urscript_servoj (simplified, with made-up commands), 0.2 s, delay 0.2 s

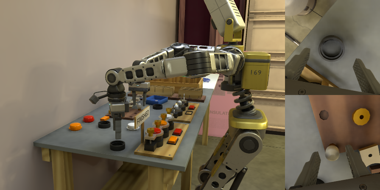R joints 95 1 -110 63 -76 74 -30, 507 20 51, 0 0 -100, 100 -2 0, 47. L joints 104 73 -116 80 -84 78 34, 437 494 66, 0 0 -100, 49 -87 0, 80. Torso joints 410. Base. Camera 65 1339 417, 30 -93 -22, -95 -31 0
right: servoj([1.6558, 0.0220, -1.9243, 1.0988, -1.3237, 1.2989, -0.5243])
right: rq_move(146)
left: servoj([1.8201, 1.2720, -2.0287, 1.3952, -1.4589, 1.3684, 0.6017])
left: rq_move(69)
set_torso([0.410])
set_base([0.000, 0.000, 0.0000])

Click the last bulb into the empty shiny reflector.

right: servoj([1.6480, 0.0191, -1.9277, 1.0948, -1.3278, 1.2920, -0.5252])
right: rq_move(223)
set_base([0.000, 0.000, -0.0002])
